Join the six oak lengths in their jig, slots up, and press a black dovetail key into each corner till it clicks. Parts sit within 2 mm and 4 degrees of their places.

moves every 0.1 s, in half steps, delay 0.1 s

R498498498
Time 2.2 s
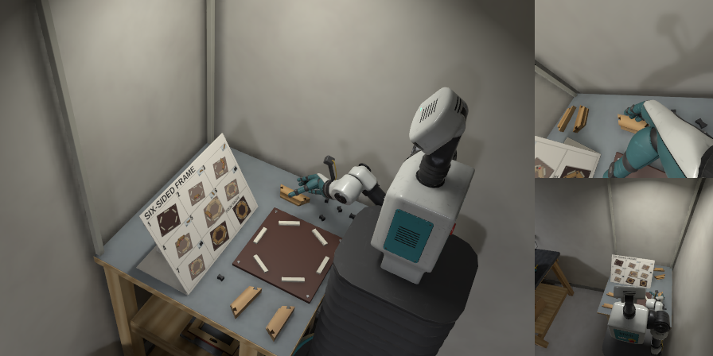C544 R547819568416553513534532588096t515488623i521606624m504606625r487607622l472604602e649819518

R498492498
R498478500e501482504
R496460499e499464504
R496448499e501450504
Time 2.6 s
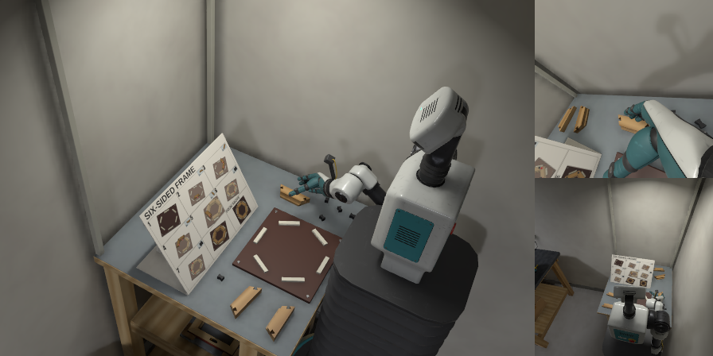C544 R547816568416553513534532588096t515488623i521606624m504606625r487607622l472604602e649818518

R496454497e504450503
R498464498e505456503
R498480498e505474503
hold
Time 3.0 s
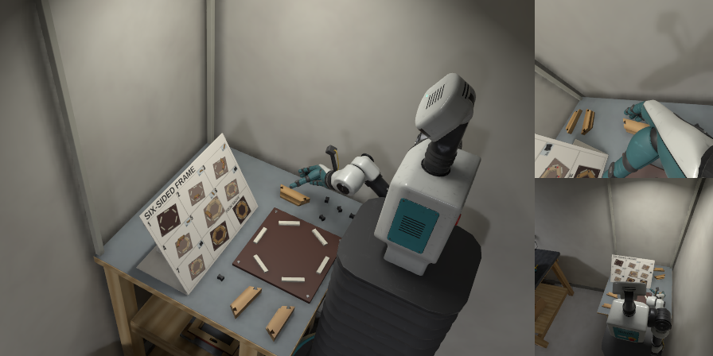C544 R547808568416553513534532588096t515488623i521606624m504606625r487607622l472604602e649809518

hold
hold
hold
hold
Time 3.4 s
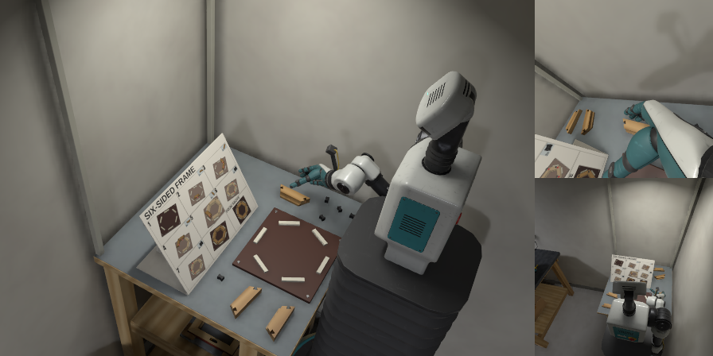C544 R547808568416553513534532588096t515488623i521606624m504606625r487607622l472604602e649808518

B499500502
B498501510
B495503521
B492504533
B489506544
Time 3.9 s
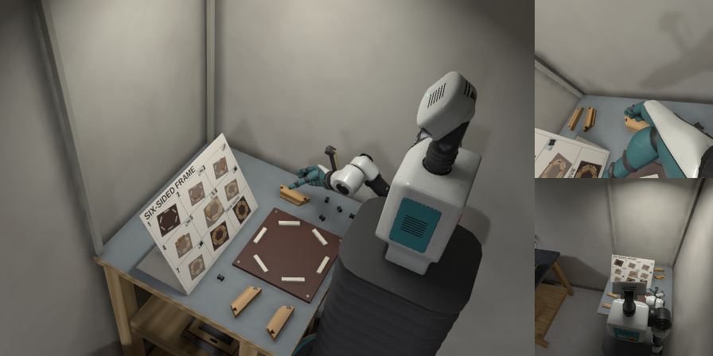C544 R546808567416553511532532589096t515488623i521606624m504606625r487607622l472604602e648808518

B486507555
B484508564
B482508571
B481509575
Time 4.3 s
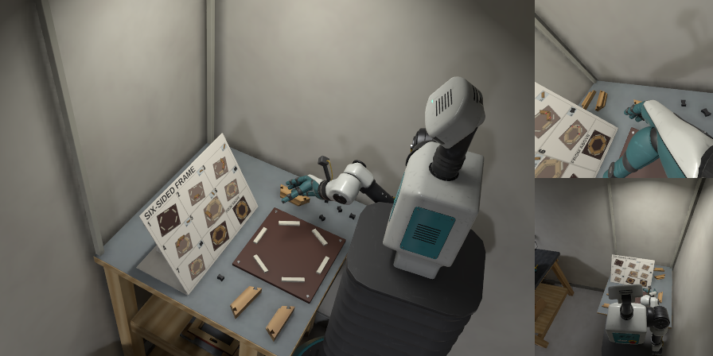C544 R538808552415553499520532593096t515488623i521606624m504606625r487607622l472604602e647808518

B480509579
B480509582
B480509581
B480509579
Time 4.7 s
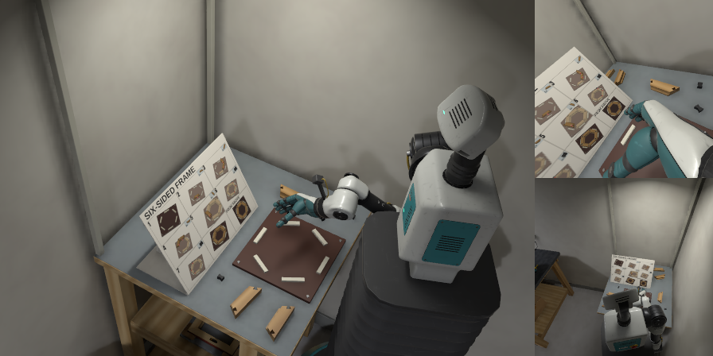C544 R530808524418553478496532595096t515488623i521606624m504606625r487607622l472604602e644808519

B481509575
B483508569
B485507561
B487506551
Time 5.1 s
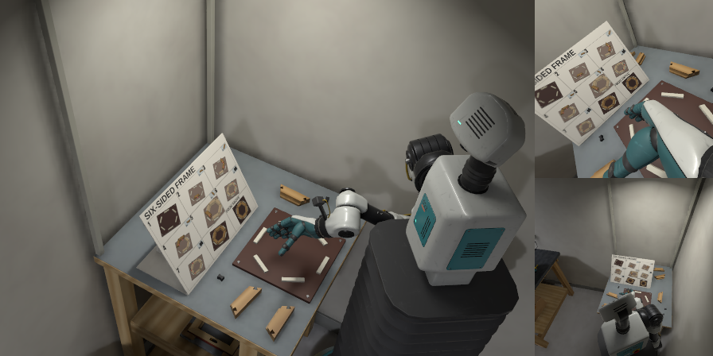C544 R529808499425553461475532591096t515488623i521606624m504606625r487607622l472604602e641808518

B490505542
B493504531
B496503519
hold
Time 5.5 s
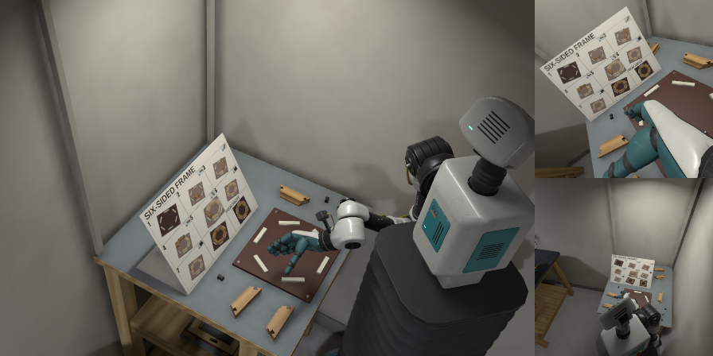C544 R530808485430553452465532588096t515488623i521606624m504606625r487607622l472604602e639808518

hold
hold
hold
hold
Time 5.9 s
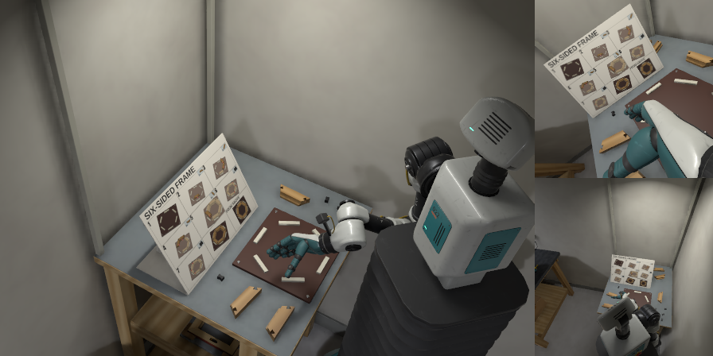C544 R530808483431553451463532587096t515488623i521606624m504606625r487607622l472604602e639808518

hold
hold
R496496497500502502500
R488494500499504504500
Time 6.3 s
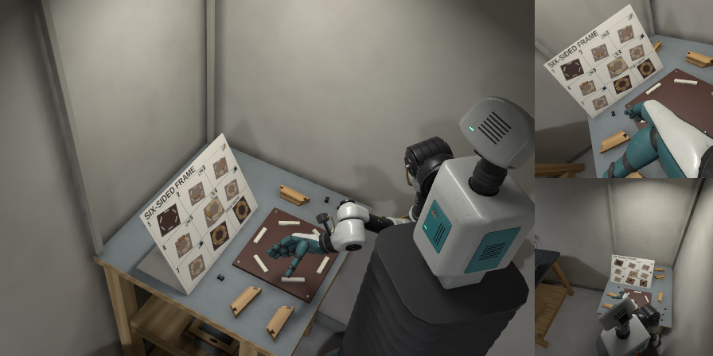C544 R530808483431553451463532587096t515488623i521606624m504606625r487607622l472604602e639808517

R477490504498506510500
R466484507499508514500
R455478509498512520500
R445470511497514524500
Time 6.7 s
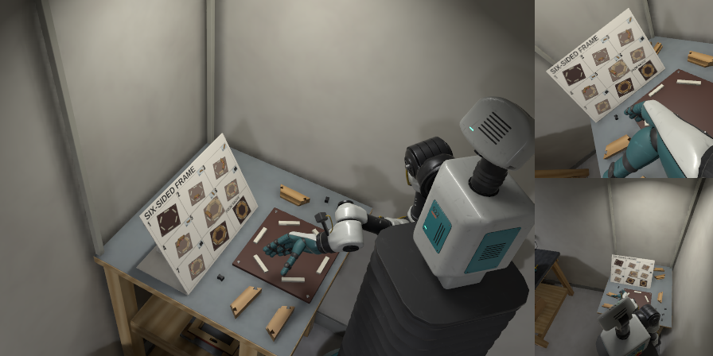C544 R528806484427549452464532588096t515488623i521606624m504606625r487607622l472604602e637808517

R438464512496516530500
R432456515495516536500
R428448514494516540500
R424438513495516544500
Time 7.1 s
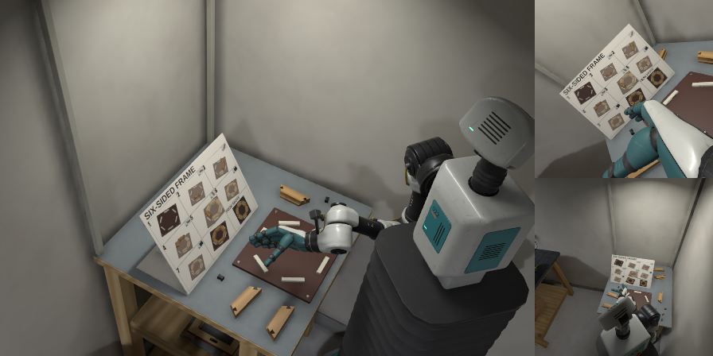C544 R515799487414532460467527591096t515488623i521606624m504606625r487607622l472604602e631810515

R423430509495514548500
R422420505496510552500
R423412497495504554500
R427406489497498556500
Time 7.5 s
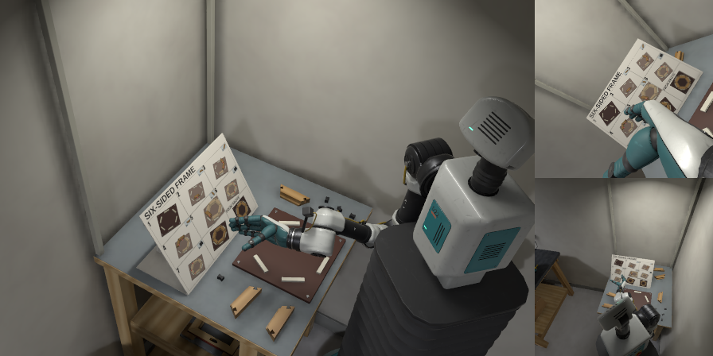C544 R501787490406507466468521592096t515488623i521606624m504606625r487607622l472604602e620811512

R431402480498494559500
R435400469501486557500
R439396457503480556500
R442398444506472552500
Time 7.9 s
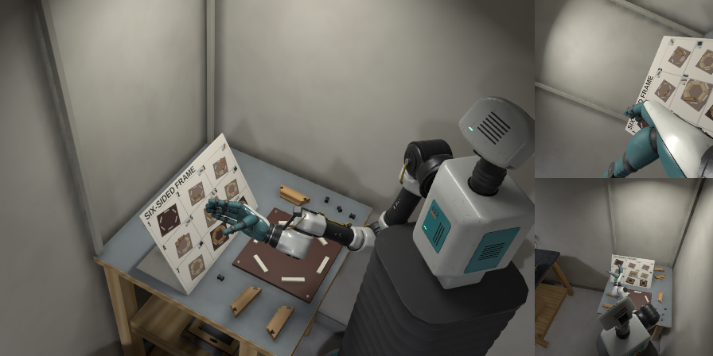C544 R487768488411471465461509592096t515488623i521606624m504606625r487607622l472604602e607809507

R446406432509464547500
R450414423515458540500
R452424415518454530500
R453436409523450519500e417462477
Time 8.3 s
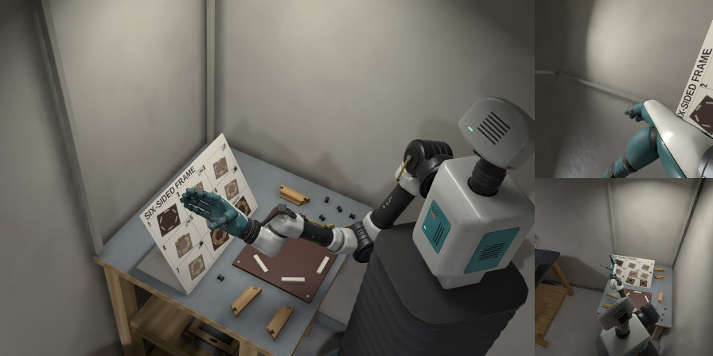C544 R476749476434447447443489582096t515488623i521606624m504606625r487607622l472604602e591805502

R452448405525448509500e419454478
R450462404529448498500
R447476408533450486500
R445490416536454474500
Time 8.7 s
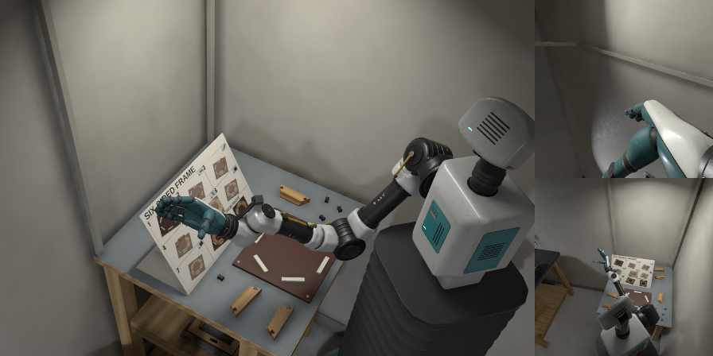C544 R467737456466452419420470552096t515488623i521606624m504606625r487607622l472604602e576796498

R445498428536460464500
R444506442535468456500
R445510457537478448500
R448514473536486442500
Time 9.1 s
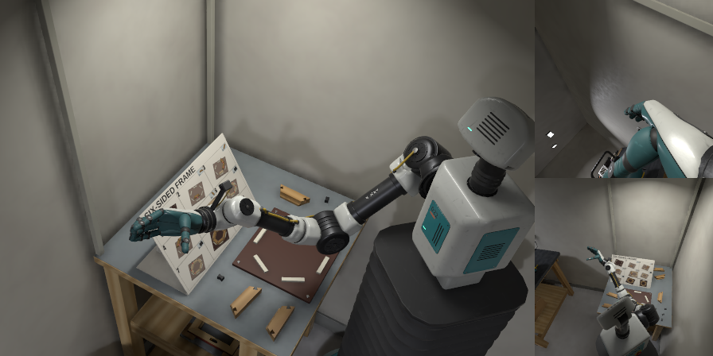C544 R456737441484477404404480521096t515488623i521606624m504606625r487607622l472604602e562784493

R453514491535496438500
R458514506533506435500
R463512521531516435500
R469508535529524436500
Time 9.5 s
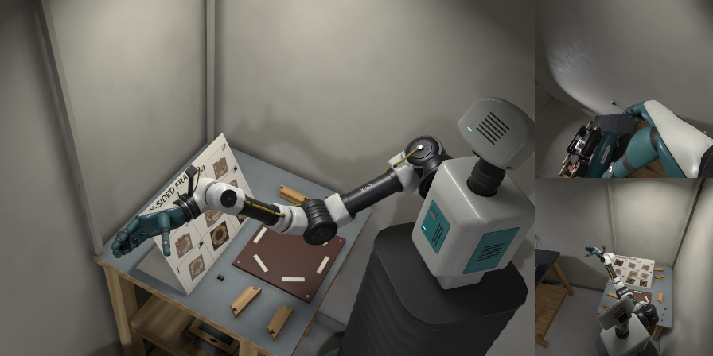C544 R446742439486506401402516515096t515488623i521606624m504606625r488607622l472604602e552770490

R476502548527532438500
R486494558524538442500
R495488564523544445500
R502482570522546451500
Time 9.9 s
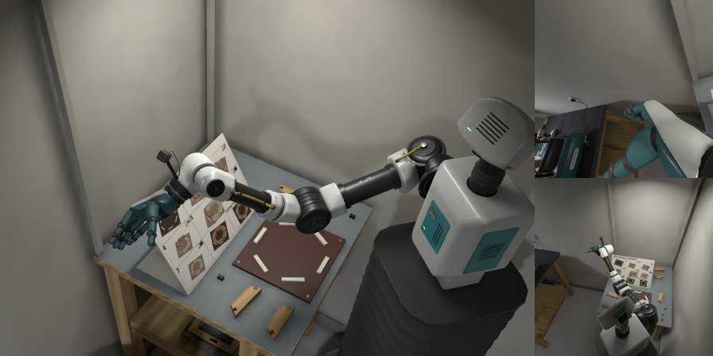C544 R440745448475530408422550538096t515488623i521606624m504606625r487607622l472604602e545755487

R508476571519548457500
R517472571518548463500
R521468567517548467500
R526466562516548473500
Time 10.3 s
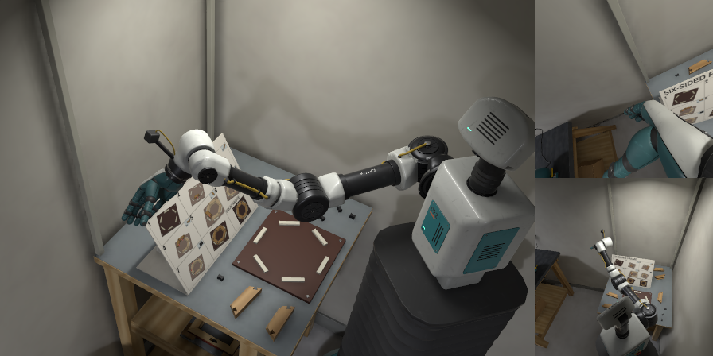C544 R440742462460550423455562564096t515488623i521606624m504606625r487607622l472604602e542742486

R528464556513544476500
R529468549512540480500
R526468544509534484500
R526472536509530487500
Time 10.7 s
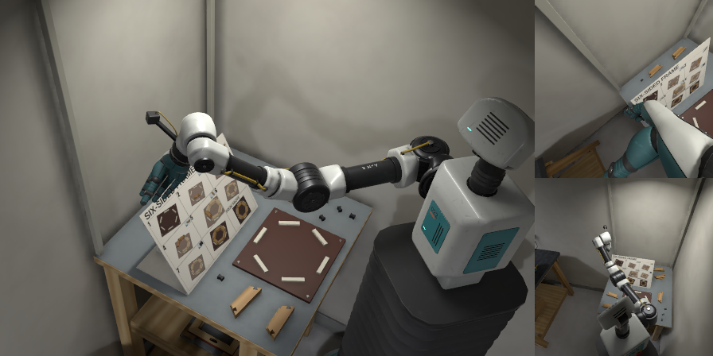C544 R444736475449564442488561578096t515488623i521606624m504606625r487607622l472604602e541733485

R523474529506524491500
R520480520505520493500
R514484513505512497500
R509490506502506498500
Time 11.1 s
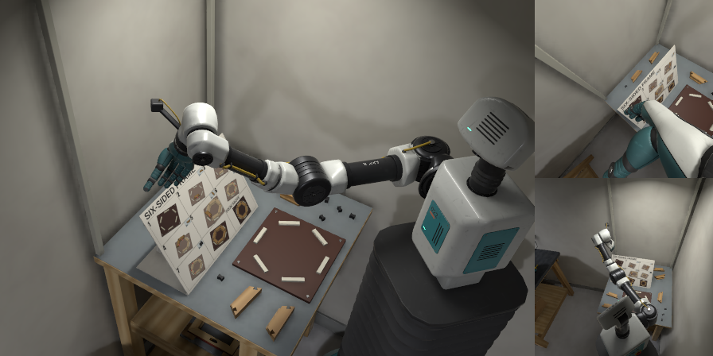C544 R448732482445570455507558582096t515488623i521606624m504606625r487607622l472604602e541728485

hold
hold
hold
hold
hold
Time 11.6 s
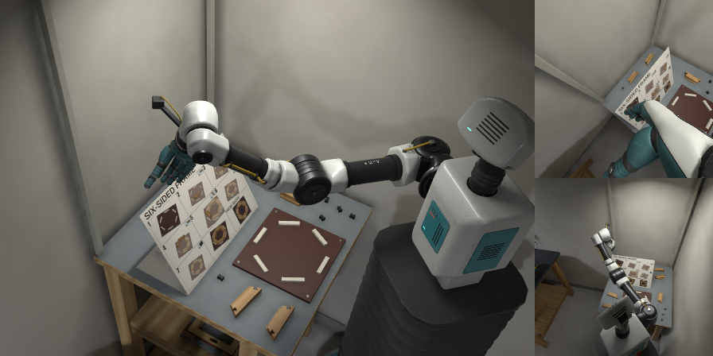C544 R449732483444571457509557582096t515488623i521606624m504606625r487607622l472604602e541727485

R507494497
R507494495
hold
hold
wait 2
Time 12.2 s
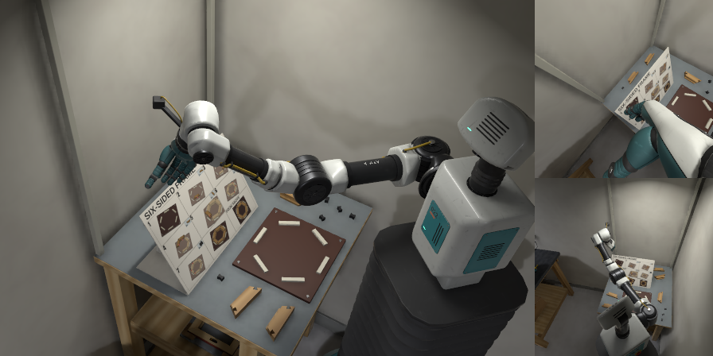C544 R449731483444571457509557582096t515488623i521606624m504606625r487607622l472604602e541727485

Ri499500500m500493500r500499500
Ri497500500m500467494r500480501l501492504
Ri495500500m501445473r501448487l503463506
Ri495500500m502449457r502437457l507439486
Rm502472461r502458447l506447460
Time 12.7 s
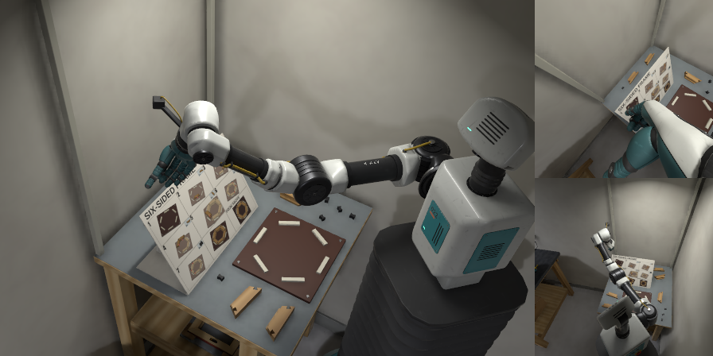C544 R449731483444571457509557582079t515488623i517605624m505560609r488568616l474579609e541727485

Rr502486461l505473456
Rm500497492r501499487l501496474
Rm500500494r500500498l500500491
Rr500500498
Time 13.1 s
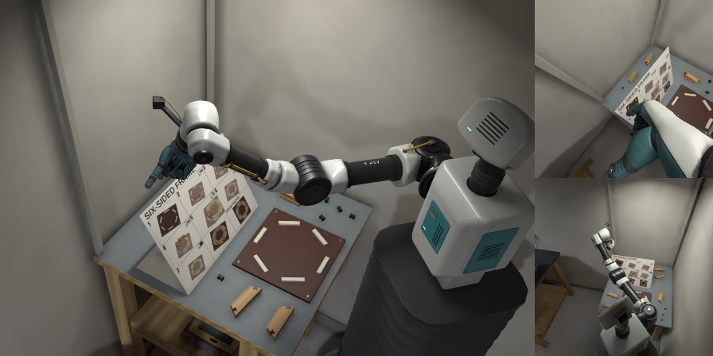C544 R449731483445571457509557582071t515488623i515605624m506543578r490540569l479539564e541727485

Rt500501501i500498501r500501497l500500496
R504492509504498503500t500512502i500483502
R504486523511494508500
R503480545518488514500t500513501i500487500
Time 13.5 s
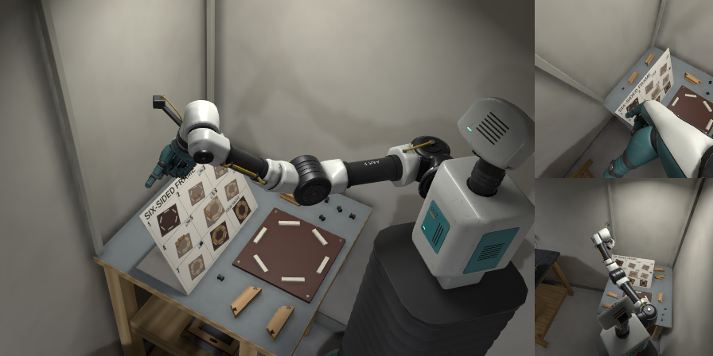C544 R449731484444571457508556583061t515493624i515595626m506544574r490540567l479539560e541727485

R504474562525484519500i500491500
R506470573528482522500i500491500
R508468575530480522500t500503498i500496500
R508468573530480522500t500508499i500496499
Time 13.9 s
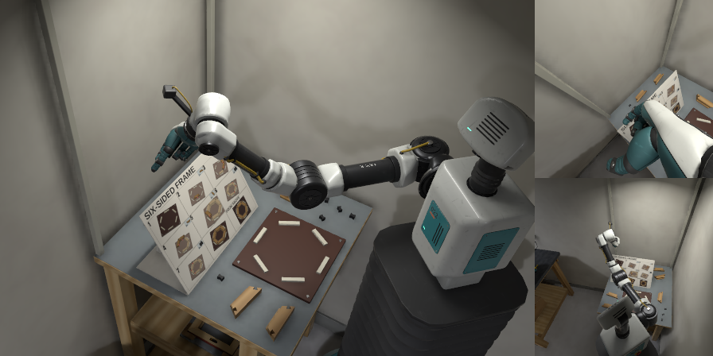C544 R449726496440570463492542591044t515504625i515581626m506544574r490541567l479539560e540735489

R510468573530482522500t500510500i500498500
R510470571532482523500t500504500i500493499r500500499
R512470572532480523500t501514499i502483498m500500497r500500497l500501498
R512470572531480520500t500503500i500497500m500499500r500500499l500501500
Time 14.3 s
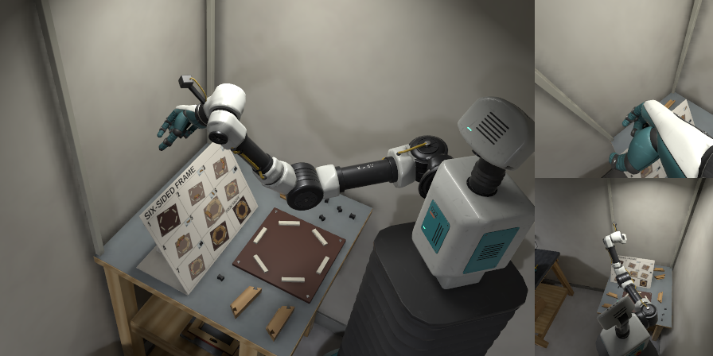C544 R450721511434569469476520595033t515512625i515576625m506544574r490541566l479539560e540744495

R514468572531480520500i500506501m500500501r500500501
R515468570531480520500i499511501l500500501
R517470571531480520500
R516470573531478518500t500499500
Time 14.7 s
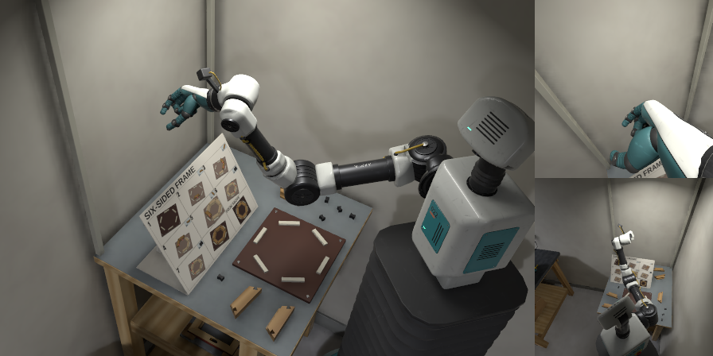C544 R452716523430566473463499593030t515516625i515578625m506544574r490540566l478540560e541751506

R518468573531476518500
R519468571531476516500
R519468571529476516500
R519466569529476516500
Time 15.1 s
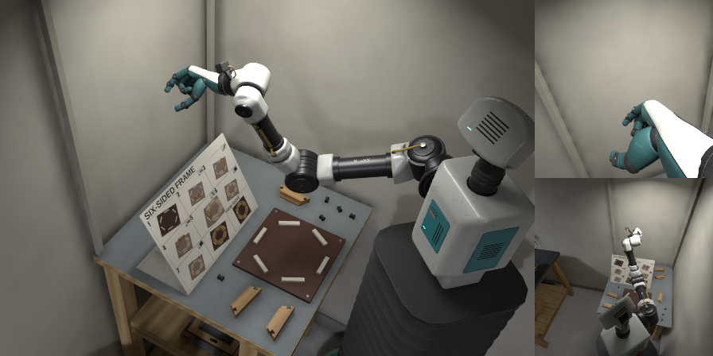C544 R455710540426563475450473582032t515515625i515580625m506544574r490541566l478539560e543756522

R521464567529476516500
R524464566532476514500
R526464566532474514500
R528464567532474513500
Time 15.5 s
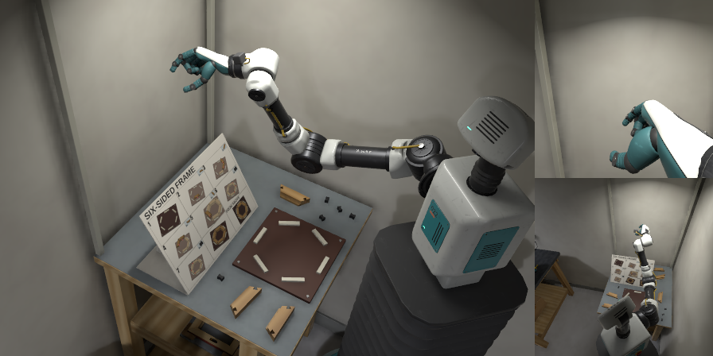C544 R458705551424561476442455568032t515515625i515580625m506544574r490541566l478539560e550757543

R530462565530476512500
R528464554524480511500
R522472541518484510500
R514482523511490506500
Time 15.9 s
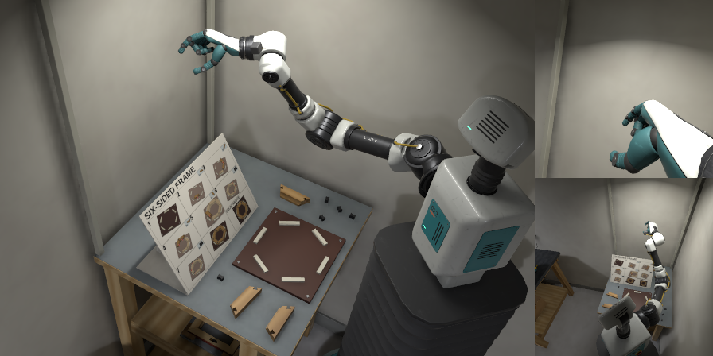C544 R463698565424560476437438546032t515515625i515580625m506544574r490541566l478539560e562751563

hold
R502494498
hold
hold
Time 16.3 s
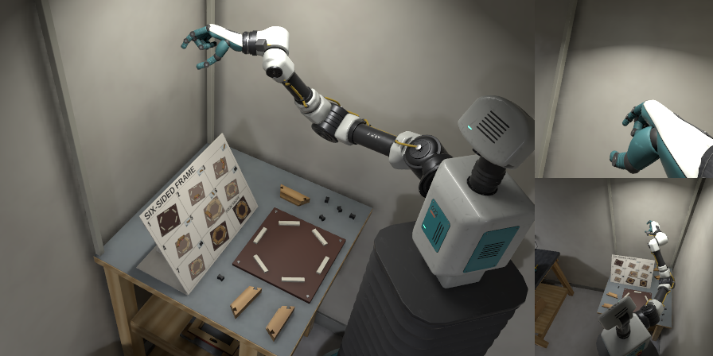C544 R464697567423559475437435542032t515515625i515580625m506544574r490541566l478539560e566749569

hold
hold
R502496498
R500496498
hold
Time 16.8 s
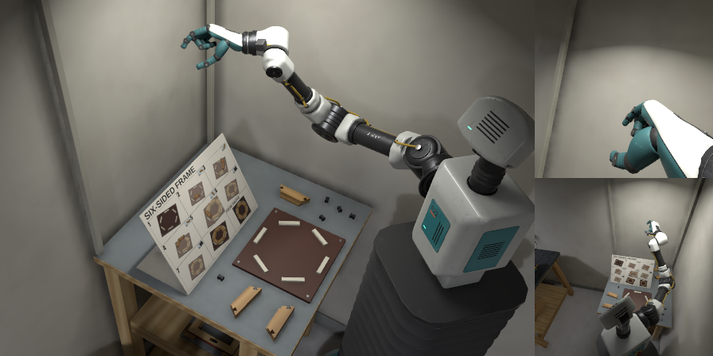C544 R464697568423559475437435542032t515515625i515580625m506544574r490541566l478539560e566749569

hold
hold
R496518507505500497500
R490542520510500492500
R481572535515500487500
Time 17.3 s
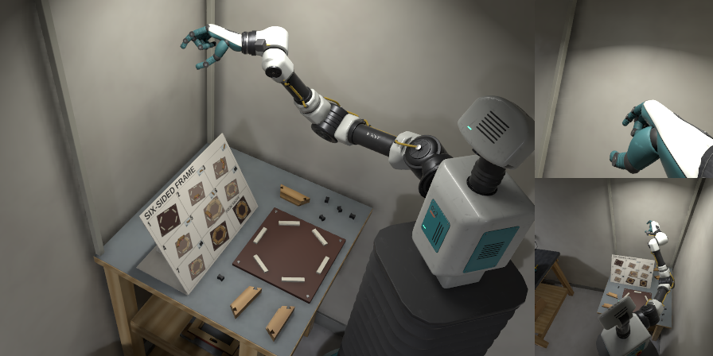C544 R464698568423560476436435541032t515515625i515580625m506544574r490541566l478539560e566749569

R477588544518500483500
R476602548520500482500
R480606551520498482500
R484604550518498483500
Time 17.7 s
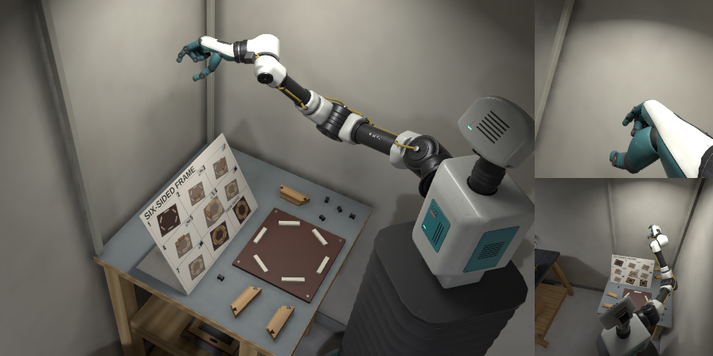C544 R460712575429568482431437535032t515515625i515580625m506544574r490541566l478539560e571751572

R486602550517500485500
R490602549519500487500
R494606550519500485500
R498606551519500485500
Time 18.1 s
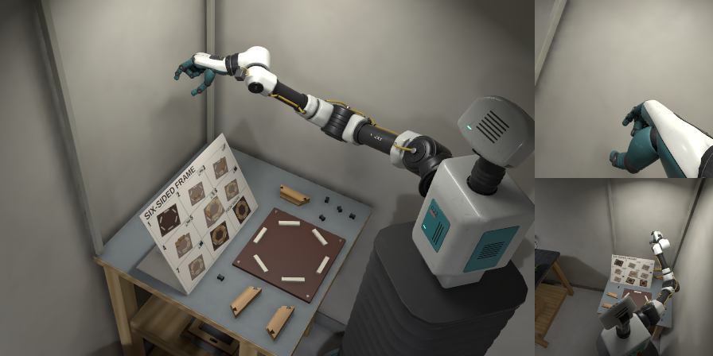C544 R456736587438578491423442526032t515515625i515580625m506544574r490541566l478539560e574753574

R502604551517498485500
R510606553517498485500
R520602555516498483500
R529598559512500480500
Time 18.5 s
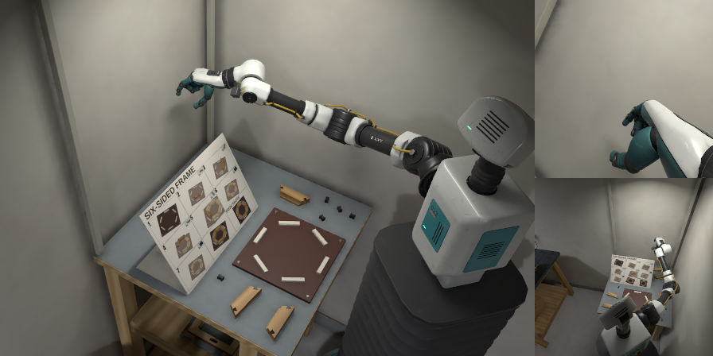C544 R457758598446584500417447519032t515515625i515580625m506544574r490541566l478539560e576756574

R537592562511502478500
R541582559508506471500
R543570551505510464500
R540556534502512460500
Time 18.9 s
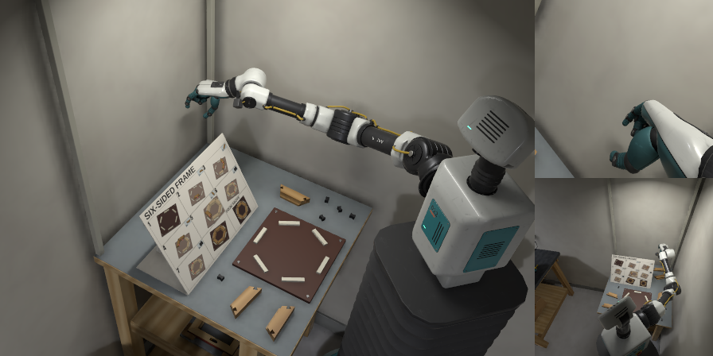C544 R463777610460591507410459516032t515515625i515580625m506544574r490541566l478539560e578757575

R538550514500510459500
R540554494498506459500
R546568483496502460500
R551586482496496469500
